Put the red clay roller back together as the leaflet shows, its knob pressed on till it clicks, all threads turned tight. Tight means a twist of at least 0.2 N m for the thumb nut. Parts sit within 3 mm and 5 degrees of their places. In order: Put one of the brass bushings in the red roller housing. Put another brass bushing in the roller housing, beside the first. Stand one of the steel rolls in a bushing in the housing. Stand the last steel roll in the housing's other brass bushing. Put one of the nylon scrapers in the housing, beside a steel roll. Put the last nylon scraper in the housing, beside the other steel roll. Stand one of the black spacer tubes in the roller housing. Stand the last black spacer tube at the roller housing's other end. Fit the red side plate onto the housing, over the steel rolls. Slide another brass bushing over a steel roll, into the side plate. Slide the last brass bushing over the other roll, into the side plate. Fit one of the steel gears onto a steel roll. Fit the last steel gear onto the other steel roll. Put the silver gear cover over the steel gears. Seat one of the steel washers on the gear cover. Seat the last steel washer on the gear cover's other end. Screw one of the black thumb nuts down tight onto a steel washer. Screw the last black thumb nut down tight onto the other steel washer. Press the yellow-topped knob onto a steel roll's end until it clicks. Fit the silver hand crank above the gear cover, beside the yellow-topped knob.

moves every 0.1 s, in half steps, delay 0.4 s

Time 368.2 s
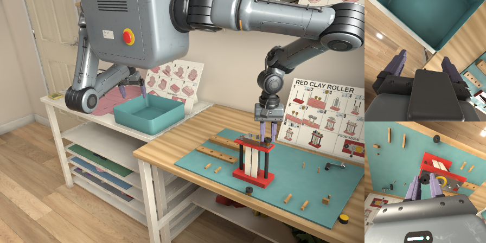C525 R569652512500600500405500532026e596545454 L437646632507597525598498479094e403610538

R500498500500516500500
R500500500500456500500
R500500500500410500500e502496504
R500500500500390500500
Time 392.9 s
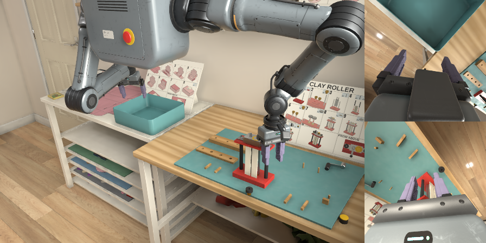C525 R567664492500600500406500465042e588543439 L437646632507597525598498479094e403609538

R454558513500452500500
R473548509500466500500
R491534504502478499500
R500518500
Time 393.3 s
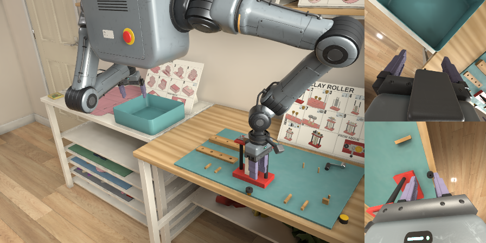C525 R555677494500600500430500429042e592553449 L437646632507597525598498479094e403609538

R499504498500498500500
hold
R501500502
hold
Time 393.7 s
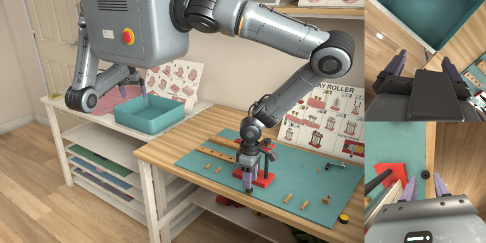C525 R550687496501600500448500414042e592562458 L437646632507597525598498479094e403609538

hold
hold
hold
R498510501
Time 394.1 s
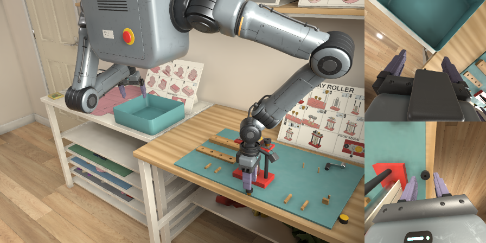C525 R550687496500600500448500414042e592563458 L437646632507597525598498479094e403609538

R498522501501500502500
R498528501
R497524499
R500514500
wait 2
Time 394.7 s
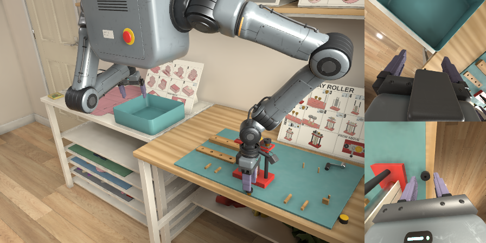C525 R550689496500600500448500414042e592564459 L437646632507597525598498479094e403609538

R500500500500500500460
R500500500500500500460
R500500500500500500460
hold
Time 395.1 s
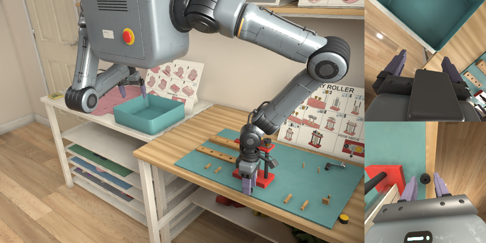C525 R550693496500600500448500414042e592566461 L437646632507597525598498479094e403609538

R500500500500500500471
hold
hold
hold
hold
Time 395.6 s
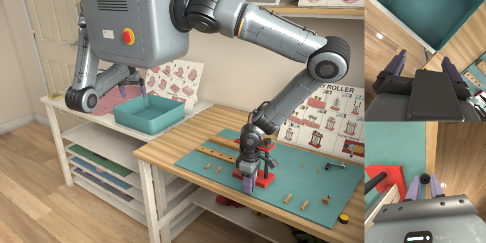C525 R550693496500600500448500414026e592566461 L437646632507597525598498479094e403609538

hold
R500488500500496500500
R498474501500490500500
R490462507500476500500
R478456516498460501500
R467452525498450501500
R461452532500448500500
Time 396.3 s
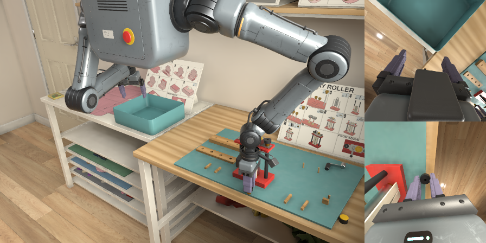C525 R550691496500600500450500413026e592566460 L437646632507597525598498479094e403609538

R461452532500446500500
R461452532500446500500
R466452532500446500500
R470452532500446500500e512502564
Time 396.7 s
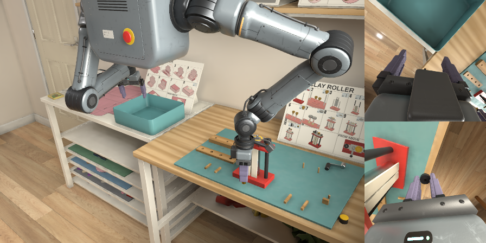C525 R544681500499600500479500402026e593563461 L437646632507597525598498479094e403609538

R479452533500446500500
R490452533500446500500
R500448535497446499500
R508446538499446498500
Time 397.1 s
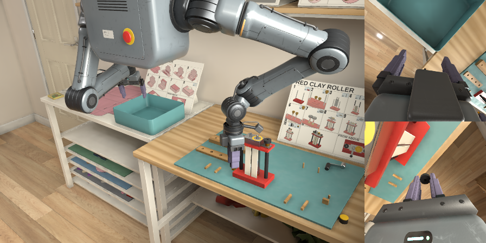C525 R536670507499600500520500402026e595564469 L437646632507597525598498479094e403609538

R519444540500446500500
R527444538498446501500e514450533
R536444539498448501500e514442522
R541446539500448500500
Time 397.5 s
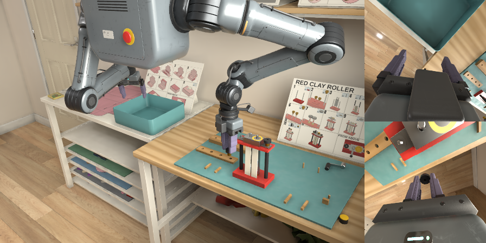C525 R535659515500600500558500419026e598562483 L437646632507597525598498479094e403609538

R539458536500446500500
R535474531500446500500
R524500525500450500500
R515522515500456500500
